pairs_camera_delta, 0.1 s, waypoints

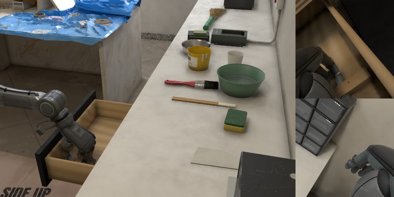R -190 345 212, 1 87 50, 96 13 -24, 114, tips 18 -13 147, 25 124 148, 5 125 149, -15 125 145, -33 123 122. L -245 239 1187, -14 84 53, -95 -27 18, 9, tips 22 -36 128, 21 -72 129, 8 -54 75, -12 -51 67, -26 -50 61. Camera 1526, -1 -87 -50

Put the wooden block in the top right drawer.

R: position x=+0 y=-1 z=+0 rotation rx=-0.1 ry=+0.0 rz=+0.0 | L: position x=+1 y=+0 z=+0 rotation rx=-0.1 ry=-0.2 rz=+0.1 grip=-9 thumb thumb_x=+0 thumb_y=-9 thumb_z=-3 index index_x=+2 index_y=+8 index_z=-4 middle middle_x=+0 middle_y=+0 middle_z=+0 ring ring_x=+0 ring_y=+0 ring_z=+0 little little_x=+1 little_y=+1 little_z=+1
